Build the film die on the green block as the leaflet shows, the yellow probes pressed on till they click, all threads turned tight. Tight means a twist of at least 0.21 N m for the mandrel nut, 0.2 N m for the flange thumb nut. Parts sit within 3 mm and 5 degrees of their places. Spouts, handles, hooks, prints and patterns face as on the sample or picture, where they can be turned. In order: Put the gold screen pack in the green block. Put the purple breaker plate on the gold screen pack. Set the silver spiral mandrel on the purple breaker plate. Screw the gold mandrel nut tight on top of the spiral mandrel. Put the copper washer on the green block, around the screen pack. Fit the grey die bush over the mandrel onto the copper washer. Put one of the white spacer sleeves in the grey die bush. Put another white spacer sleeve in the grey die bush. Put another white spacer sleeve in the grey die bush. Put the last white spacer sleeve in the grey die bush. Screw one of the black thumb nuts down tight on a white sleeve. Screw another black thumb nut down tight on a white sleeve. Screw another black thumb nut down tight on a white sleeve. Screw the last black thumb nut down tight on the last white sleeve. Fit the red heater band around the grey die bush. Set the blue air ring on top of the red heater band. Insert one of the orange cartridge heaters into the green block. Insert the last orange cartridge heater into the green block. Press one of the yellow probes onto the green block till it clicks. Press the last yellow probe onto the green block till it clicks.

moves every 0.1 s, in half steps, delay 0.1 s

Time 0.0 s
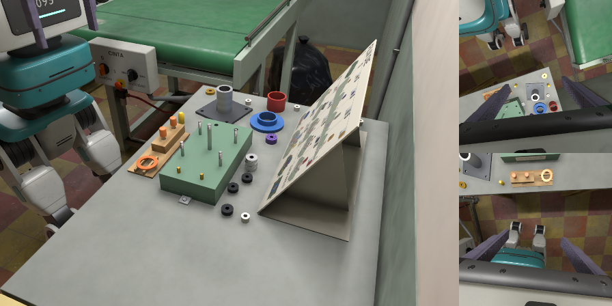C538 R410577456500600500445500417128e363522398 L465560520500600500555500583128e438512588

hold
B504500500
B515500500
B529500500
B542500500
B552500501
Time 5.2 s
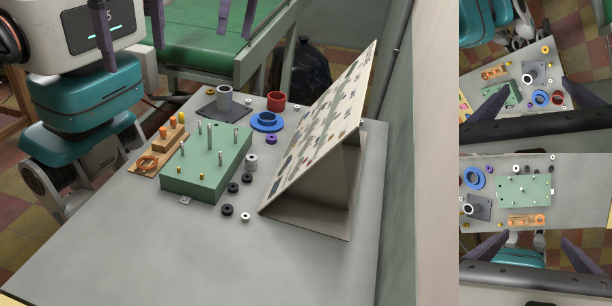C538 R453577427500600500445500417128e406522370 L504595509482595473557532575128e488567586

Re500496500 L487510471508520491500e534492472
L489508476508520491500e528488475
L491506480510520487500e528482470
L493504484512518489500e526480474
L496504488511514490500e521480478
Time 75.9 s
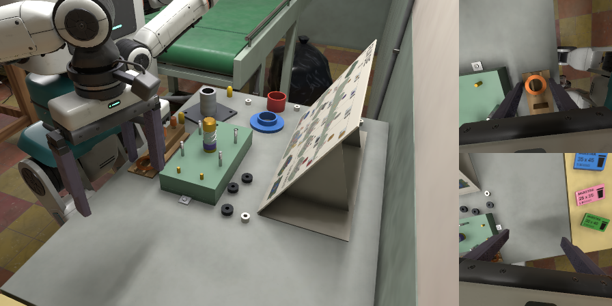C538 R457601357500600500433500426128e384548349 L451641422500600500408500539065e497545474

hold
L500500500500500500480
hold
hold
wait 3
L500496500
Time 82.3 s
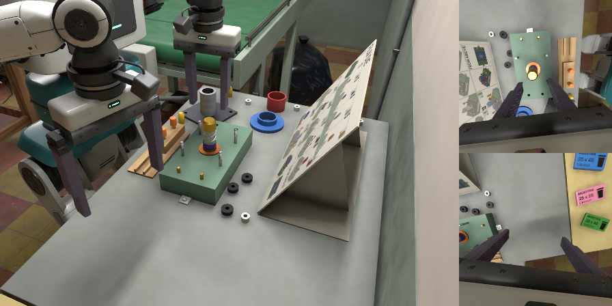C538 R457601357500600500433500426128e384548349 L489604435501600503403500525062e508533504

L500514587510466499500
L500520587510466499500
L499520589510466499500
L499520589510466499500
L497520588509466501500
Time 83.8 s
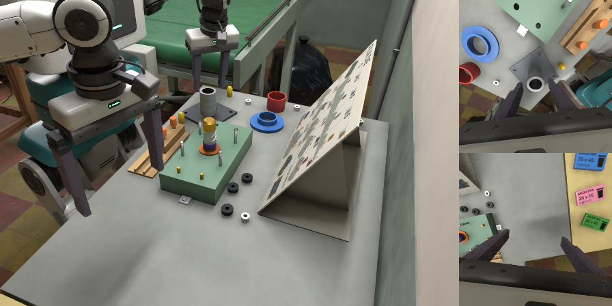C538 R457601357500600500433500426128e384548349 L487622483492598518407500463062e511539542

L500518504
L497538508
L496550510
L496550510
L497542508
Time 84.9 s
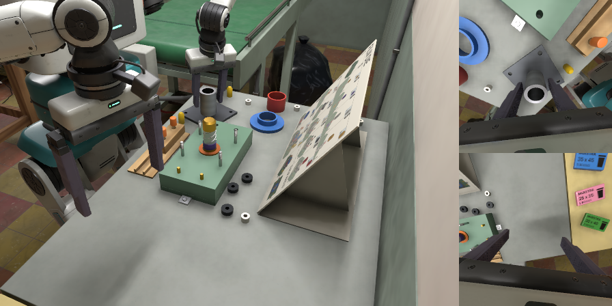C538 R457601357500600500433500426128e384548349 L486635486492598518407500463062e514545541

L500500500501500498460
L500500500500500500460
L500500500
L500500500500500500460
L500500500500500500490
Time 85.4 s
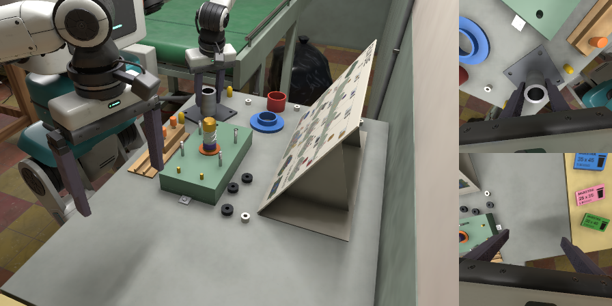C538 R457601357500600500433500426128e384548349 L486635486493598519407500463048e514545541

L501488498500500500490
L502464497500500500490
L504436490e486468508
L505406484e482458506
L506400475e483458497
L507408466498496499500e485460486
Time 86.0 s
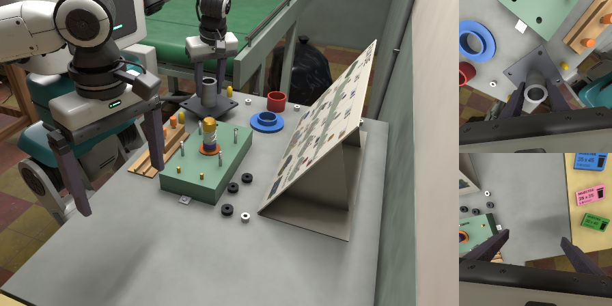C538 R457601357500600500433500426128e384548349 L487621484492598519407500463048e511538542

L504422455500494500500e488464469
L504432441500492500500e490464451
L502444428500490500500e491468438
L502452421499488497500e491472431
L500460417498486499500e491476428
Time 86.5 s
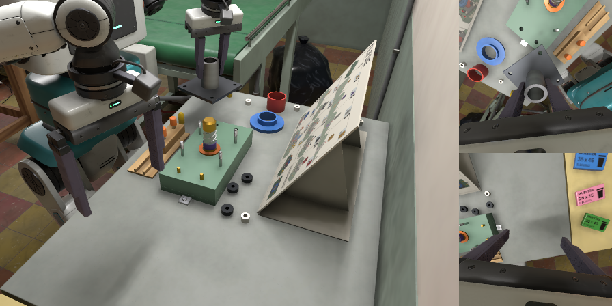C538 R457601357500600500433500426128e384548349 L489604469491598519410500456048e508529528

L499466415498486499500e487480426
L502470414498486499500e485486425
L499472415500484500500e482490423
L500472413498484499500e479494424
L500472413498486499500e477496424
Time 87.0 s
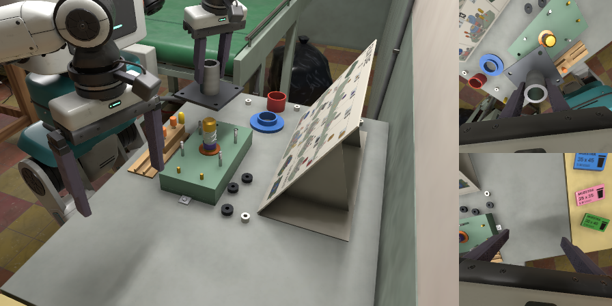C538 R457601357500600500433500426128e384548349 L489597446488598517418500443048e504526507

L502478417498486499500e474502428
L501488423498486499500e475508430
L499504441498490499500e483512447
L500520467500494500500e494514468
L503522488e501512487
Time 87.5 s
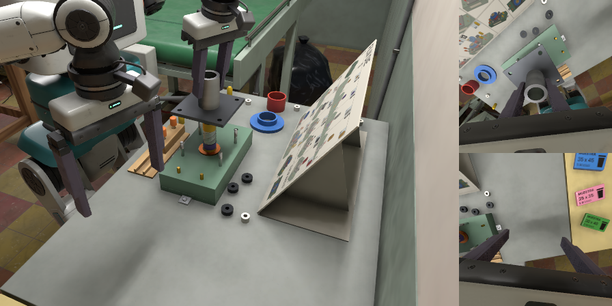C538 R457601357500600500433500426128e384548349 L489597426487598515424500435048e500529491

L504510498e501504498
L502494501e499498502
Le499498502
hold
L499492502500498500500
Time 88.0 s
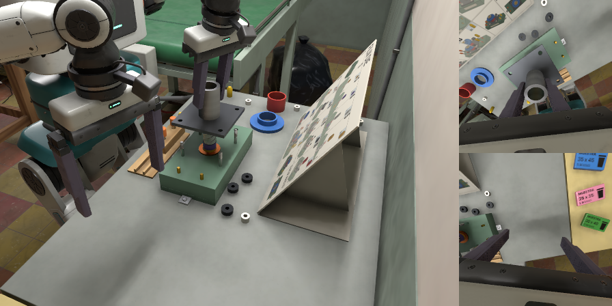C538 R457601357500600500433500426128e384548349 L489600425487598515425500434048e500530490

L499494502
L499496502500498500500
L499500502
L499504502
L497510501
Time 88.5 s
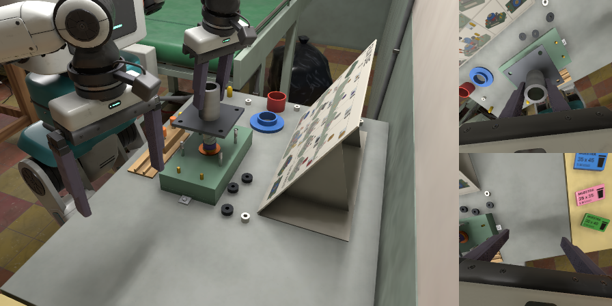C538 R457601357500600500433500426128e384548349 L489601426487598515426500433048e501531491

L497518501
L500530500
L500538500
L499540502
L498538499
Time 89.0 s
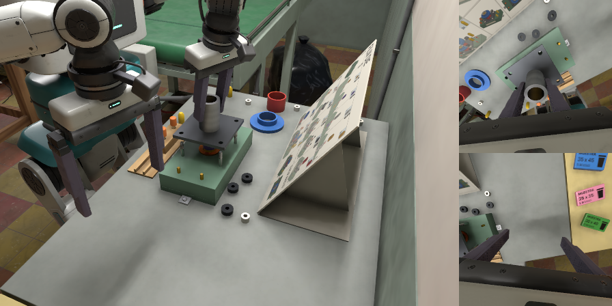C538 R458601357500600500433500426128e384548349 L489611426487598515425500433048e503535490

L500536500e503512495
L499530502e501510494
L500518500e502508497
L498506499e501504498
Le500500500
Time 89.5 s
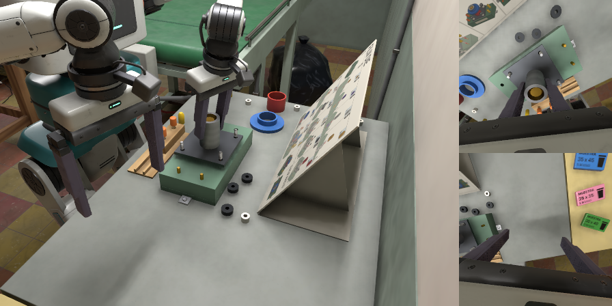C538 R457601357500600500433500426128e384548349 L489621426487598515426500433048e504538489

hold
L500490500
hold
L499498502500500500510
hold
L499498502
hold
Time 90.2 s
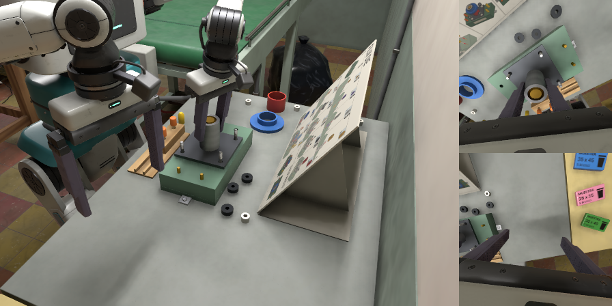C538 R457601357500600500433500426128e384548349 L489622425487598515426500433048e504539489

hold
hold
L500490500
L500466500
L502440501500498500500
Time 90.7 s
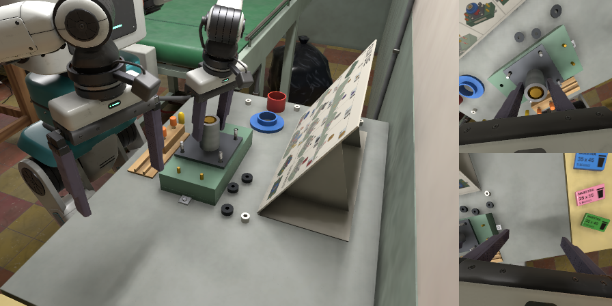C538 R457601357500600500433500426128e384548349 L489619426487598515425500433058e504537489

L504420505
L516424517498496499500
L533452534497492498500e506472546
L551488551498488496500e517484560
L562514562498484496500e525498570
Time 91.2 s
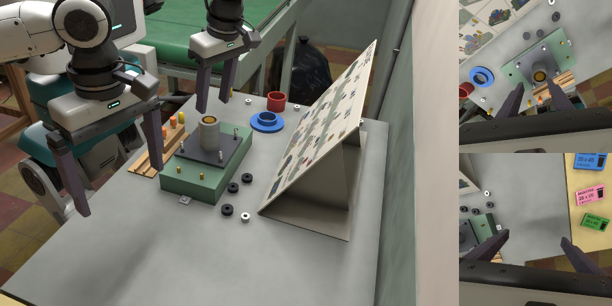C538 R457601357501600500433500426128e384548349 L494603431488598512429500430058e504530499

L569528567498482496500e528508576
L572532570498484496500e527512578
L570534569496484495500e522514578
L570534569496482495500e517516574
L570532569499482494500
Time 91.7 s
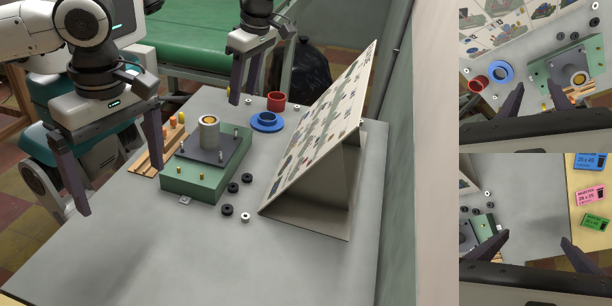C538 R457601357501600500433500426128e384548349 L512611449490599507441500419058e511533520

L570530569499484494500
L570530569497484493500
L572532570497482493500
L572532570499482494500e506538563
L570532569499484494500
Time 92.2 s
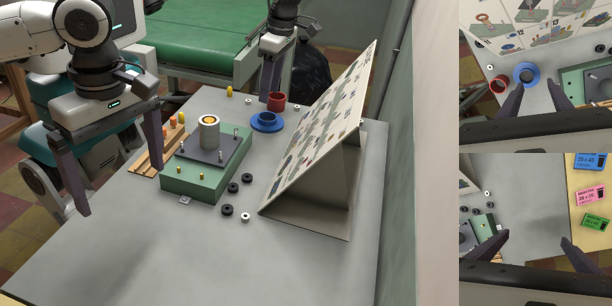C538 R457601357501600500433500426128e384548349 L534621471494600503457500410058e513541539

L570532569497484493500
L572532570497482493500e497536550
L568536568499482494500e499542544
L561544561499486494500
L545548545500490496500
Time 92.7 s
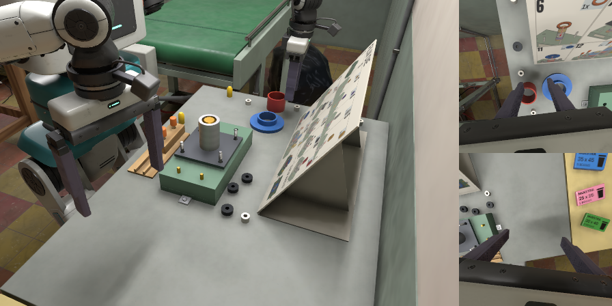C538 R457601357501600500433500426128e384548349 L550629487498600500470499405058e512551552

L525546525500494496500
L509534508
L502516501
hold
hold
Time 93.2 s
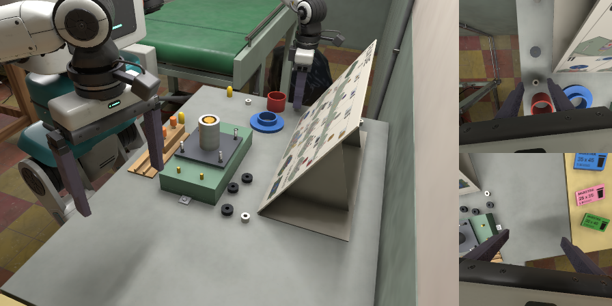C538 R457601357500600500433500426128e384548349 L555638492500600500474500404058e513554553

hold
hold
L498514499500500500473
L498528499
L500532500
L500524500
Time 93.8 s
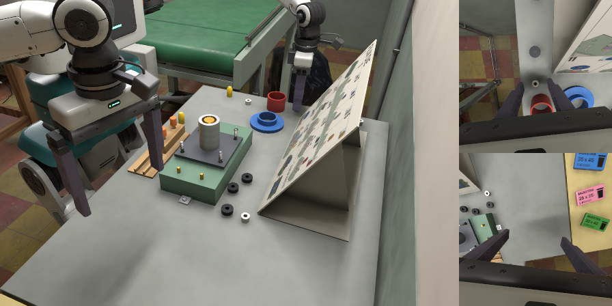C538 R457601357500600500433500426128e384548349 L555642492500600500473500404057e513556552

L500512500
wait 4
L500500500500500500469
hold
hold
hold
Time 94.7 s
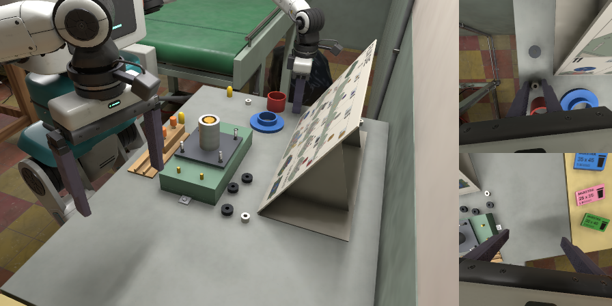C538 R457601357500600500433500426128e384548349 L555644492500600500474500404030e513556552

hold
hold
L500488500
L497468498
L488450485
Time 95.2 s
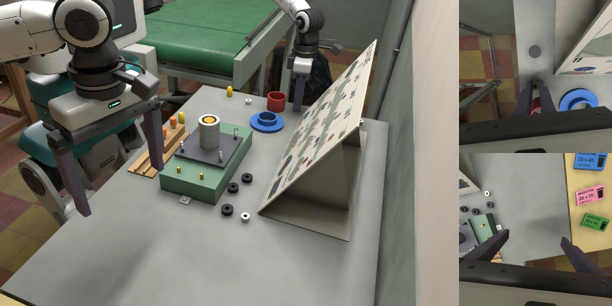C538 R457601357500600500433500426128e384548349 L555641492500600500473500404016e513555552

L472438466
L457442448e501466475
L446458436
L441472428
L438476426
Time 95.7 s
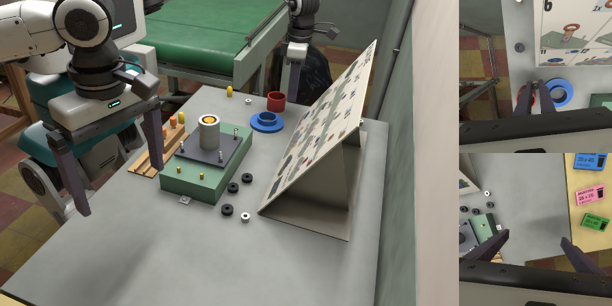C538 R457601357500600500433500426128e384548349 L545629480501600500474500404016e513548546

L438474426
L438474426
L440474425e500472439
L439476427e497470437
L439474427
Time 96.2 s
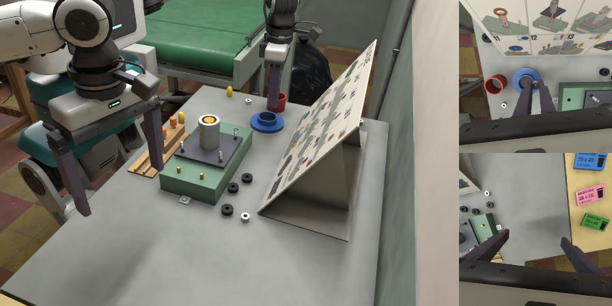C538 R457601357500600500433500426128e384548349 L528622459501600500474501404016e514541530

L439474427499500502500
L439474427
L440476425
L442482431
L450496441
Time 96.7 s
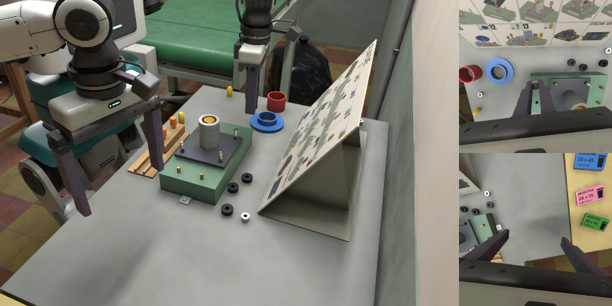C538 R457601357500600500433500426128e384548349 L512615439500600500474501404016e511536512

L465514457
L482530477
L494528491
L498514499
hold
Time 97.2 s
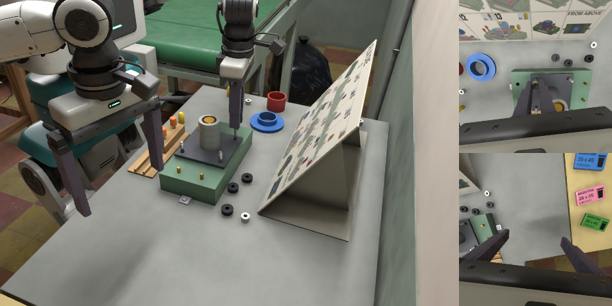C538 R457601357500600500433500426128e384548349 L505620431500600500474500404016e511538505

hold
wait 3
L503500499
hold
hold
hold
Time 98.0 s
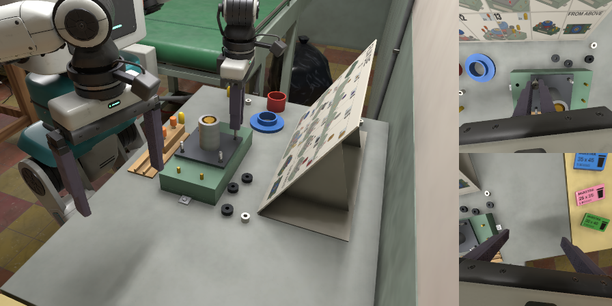C538 R457601357500600500433500426128e384548349 L505620431500600500474500404016e511538505

L500504500
L500506500
L500508500
L500510500
L498512499
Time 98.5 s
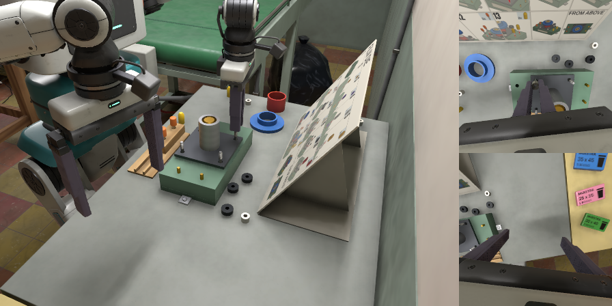C538 R457601357500600500433500426128e384548349 L505622431500600500474500404016e511539505

L498514499
L500524500e500502496
L500532500
L499526502
L500516500
